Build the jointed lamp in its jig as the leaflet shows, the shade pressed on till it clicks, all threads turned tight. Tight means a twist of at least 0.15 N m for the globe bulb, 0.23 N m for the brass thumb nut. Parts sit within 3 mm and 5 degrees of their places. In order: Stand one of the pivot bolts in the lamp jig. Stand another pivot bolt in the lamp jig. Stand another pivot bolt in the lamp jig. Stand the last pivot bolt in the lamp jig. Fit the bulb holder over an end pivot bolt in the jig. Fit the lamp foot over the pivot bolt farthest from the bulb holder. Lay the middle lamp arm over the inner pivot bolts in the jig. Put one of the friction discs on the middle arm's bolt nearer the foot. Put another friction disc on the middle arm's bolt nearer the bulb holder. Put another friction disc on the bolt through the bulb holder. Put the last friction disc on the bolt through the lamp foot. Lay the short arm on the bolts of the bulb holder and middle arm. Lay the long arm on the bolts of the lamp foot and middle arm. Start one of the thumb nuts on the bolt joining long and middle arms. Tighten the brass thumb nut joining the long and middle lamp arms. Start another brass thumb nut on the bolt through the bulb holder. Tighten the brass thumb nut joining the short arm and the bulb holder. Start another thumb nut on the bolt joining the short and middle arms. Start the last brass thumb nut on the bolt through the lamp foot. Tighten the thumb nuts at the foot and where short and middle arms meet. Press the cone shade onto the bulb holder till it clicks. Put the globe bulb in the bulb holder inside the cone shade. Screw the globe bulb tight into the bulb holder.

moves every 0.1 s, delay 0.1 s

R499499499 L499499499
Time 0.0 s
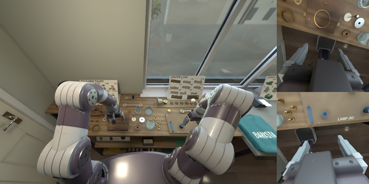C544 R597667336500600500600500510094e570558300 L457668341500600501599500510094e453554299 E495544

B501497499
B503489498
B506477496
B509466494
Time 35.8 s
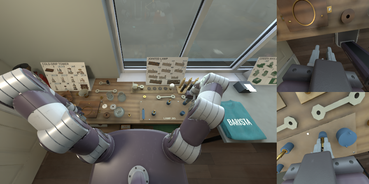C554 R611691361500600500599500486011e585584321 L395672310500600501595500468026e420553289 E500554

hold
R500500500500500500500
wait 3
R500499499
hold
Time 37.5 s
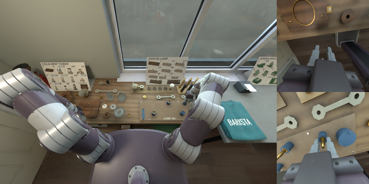C554 R611688360500600499599500486026e584581319 L395672310500600500595500468026e419552289 E500554

R490462497
R473468493
R458480490
R449490488
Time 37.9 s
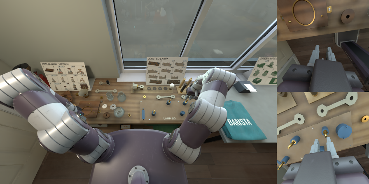C554 R603676359500600500599500486026e576569315 L395672310500600500595500468026e419552289 E500554

R447495488500500501506
R447498487
R447499487
R447499487
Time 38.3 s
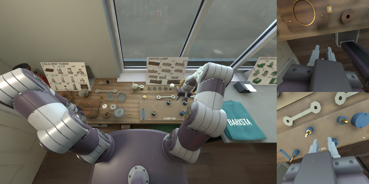C554 R581674353500600500599500486032e564562312 L395672310500600500595500468026e420553289 E500554

R447499487
R447500487
R447500487500501501500
R447500487
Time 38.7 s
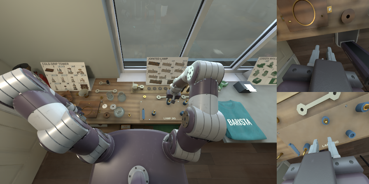C554 R558674348501600500599499486032e552559310 L395672310500600500595500468026e420553289 E500554

R447499487
R447499487
R447500487
R447500487
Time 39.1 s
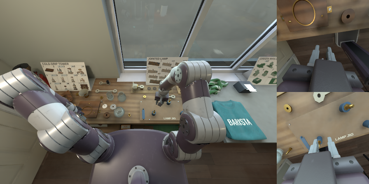C554 R536674343501600500599499485032e539557307 L395672310500600500595500468026e420552289 E500554

R447500487
R447501487
R447502487
R447503487
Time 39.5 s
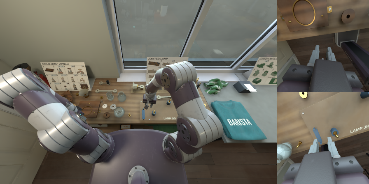C554 R514674338501600500599499485032e527558305 L395672310500600500595500468026e420552289 E500554

R448505487500501501500
R448509487
R450514488
R456520489500500502500
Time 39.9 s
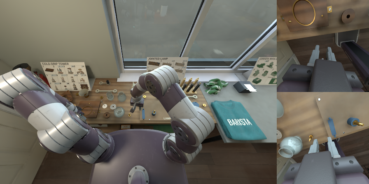C554 R492677332502600500599498484032e513563303 L395673310500600500595500468026e420552289 E500554

R464525491
R479524494
R491519497
R497510498
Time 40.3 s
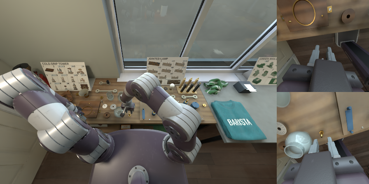C554 R479687329501600500599499484032e505571304 L395673310500600500595500468026e421552289 E500554

R500503499
hold
hold
R501508500
